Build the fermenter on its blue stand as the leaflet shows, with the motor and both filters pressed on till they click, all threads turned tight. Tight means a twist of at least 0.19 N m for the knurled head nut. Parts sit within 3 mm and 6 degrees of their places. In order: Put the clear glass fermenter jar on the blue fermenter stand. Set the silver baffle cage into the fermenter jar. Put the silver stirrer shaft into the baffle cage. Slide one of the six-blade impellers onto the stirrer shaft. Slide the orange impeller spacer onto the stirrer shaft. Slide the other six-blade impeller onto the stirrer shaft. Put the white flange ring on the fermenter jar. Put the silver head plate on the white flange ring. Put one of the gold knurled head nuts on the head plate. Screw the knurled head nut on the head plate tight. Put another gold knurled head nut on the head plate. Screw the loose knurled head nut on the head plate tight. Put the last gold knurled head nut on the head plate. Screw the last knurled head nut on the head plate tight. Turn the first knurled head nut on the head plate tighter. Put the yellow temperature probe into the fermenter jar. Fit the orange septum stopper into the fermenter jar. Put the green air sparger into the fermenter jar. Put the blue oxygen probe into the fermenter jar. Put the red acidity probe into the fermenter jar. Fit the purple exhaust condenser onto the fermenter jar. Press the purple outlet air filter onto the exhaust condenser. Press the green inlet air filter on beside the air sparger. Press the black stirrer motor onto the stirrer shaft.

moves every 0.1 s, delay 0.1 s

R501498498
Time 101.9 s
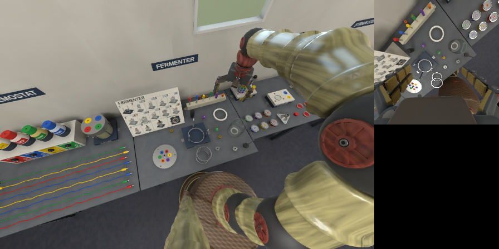C564 R552634354500600500591500459132e546530255

B500498503
B501494512
B503489524
B504484536
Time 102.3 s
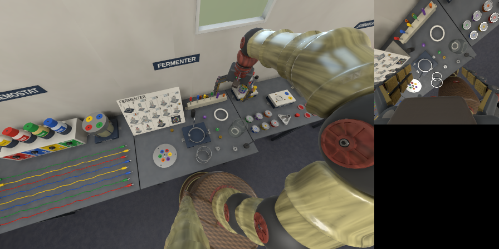C564 R552634354500600500591500459132e547530255

B505479546
B506474556
B508470565
B509467571
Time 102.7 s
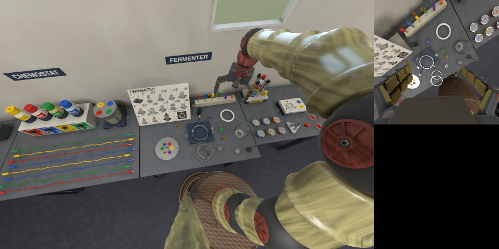C564 R552634354500600500591500459132e546530255

B509465576
R500499499 B509464579
B510463579
B510464578
